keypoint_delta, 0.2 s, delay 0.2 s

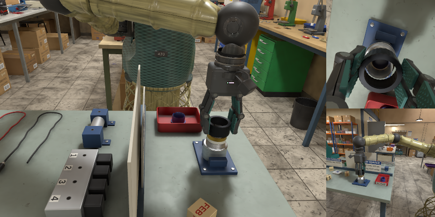R 148 300 505, 0 100 0, -100 0 -6, 56. Base. Camera 1270, 2 46 89, 100 -4 0

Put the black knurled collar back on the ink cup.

R500504501492500499510500500 B500500500
